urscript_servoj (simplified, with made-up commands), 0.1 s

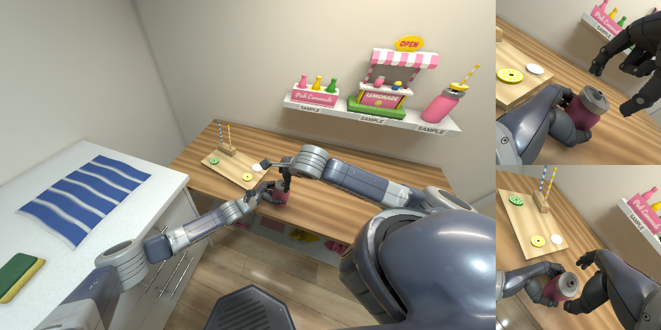R joints 74 70 -90 125 39 -88 67, 428 -281 152, -1 0 -100, 93 -36 -1, 76, tips 15 1 124, 24 92 126, 6 92 126, -10 39 63, -21 38 57. L joints -2 46 -87 63 33 1 93, 425 -282 57, -30 -89 -35, -95 32 0, 57, tips 17 -11 124, 21 -83 125, 4 -84 125, -12 -84 121, -28 -80 109. Torso joints 559. Base. Head -19 47. Camera 109 -28 640, 65 -22 -73, -32 -95 0
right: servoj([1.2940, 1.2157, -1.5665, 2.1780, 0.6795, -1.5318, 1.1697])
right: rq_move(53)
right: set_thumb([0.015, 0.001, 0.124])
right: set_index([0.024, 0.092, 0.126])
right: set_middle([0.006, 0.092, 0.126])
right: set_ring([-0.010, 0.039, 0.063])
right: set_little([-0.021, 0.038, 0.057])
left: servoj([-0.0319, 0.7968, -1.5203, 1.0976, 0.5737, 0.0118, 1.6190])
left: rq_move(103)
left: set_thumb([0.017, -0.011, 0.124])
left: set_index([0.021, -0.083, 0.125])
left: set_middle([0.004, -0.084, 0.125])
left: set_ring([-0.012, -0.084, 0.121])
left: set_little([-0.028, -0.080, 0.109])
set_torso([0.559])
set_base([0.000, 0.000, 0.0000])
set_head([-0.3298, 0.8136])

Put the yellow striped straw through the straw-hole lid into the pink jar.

right: servoj([1.2942, 1.2155, -1.5676, 2.1771, 0.6790, -1.5309, 1.1691])
right: set_thumb([0.014, 0.001, 0.124])
right: set_index([0.023, 0.093, 0.126])
right: set_middle([0.006, 0.090, 0.125])
right: set_ring([-0.010, 0.039, 0.064])
right: set_little([-0.021, 0.038, 0.058])
left: servoj([-0.0318, 0.7974, -1.5207, 1.0979, 0.5750, 0.0096, 1.6204])
left: rq_move(143)
left: set_thumb([0.019, -0.052, 0.113])
left: set_index([0.020, -0.061, 0.121])
left: set_middle([0.005, -0.069, 0.122])
left: set_ring([-0.012, -0.078, 0.121])
left: set_little([-0.027, -0.079, 0.109])
set_base([0.000, 0.000, 0.0006])
